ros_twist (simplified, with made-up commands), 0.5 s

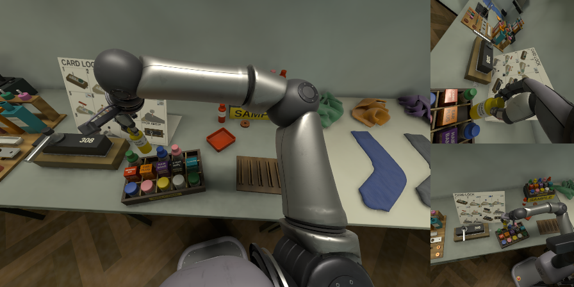R 441 142 205, 0 -1 -100, 79 62 0, 15, tips 12 26 104, 20 53 106, 5 54 105, -8 36 47. Base. Head -13 52. Camera 124 -16 494, 61 -14 -78, -22 -98 0

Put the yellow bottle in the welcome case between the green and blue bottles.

twist: {linear: {x: 0.000, y: 0.000, z: -0.057}, angular: {x: -0.01, y: 0.00, z: 0.00}}
gripper: {position: 0.000}
thumb: {thumb_x: -0.002, thumb_y: -0.003, thumb_z: 0.001}
index: {index_x: 0.000, index_y: 0.000, index_z: 0.000}
middle: {middle_x: 0.000, middle_y: 0.000, middle_z: 0.000}
ring: {ring_x: 0.000, ring_y: 0.000, ring_z: 0.000}
cmd_vel: {linear: {x: 0.000, y: 0.000}, angular: {z: 0.000}}
head: {pan: 0.00, tilt: 0.00}
